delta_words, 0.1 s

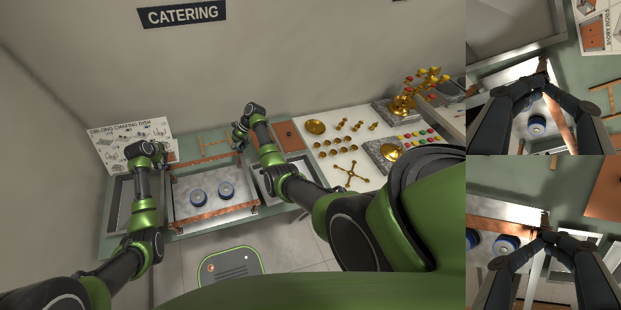R 38 807 551, 1 100 1, 85 -1 53, 0, tips 0 -8 144, 12 8 145, -12 8 145. L -344 808 450, 0 100 -1, 21 1 98, 0, tips 0 10 144, 12 -6 145, -12 -8 145. Base. Camera 1027, 0 85 53, 100 0 0

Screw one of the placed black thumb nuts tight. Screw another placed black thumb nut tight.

R down 6 away 1 cw 38 open 7t500495502i500504502m500503502 L right 1 down 3 cw 38t500492497i500505498m500504499 B500500500
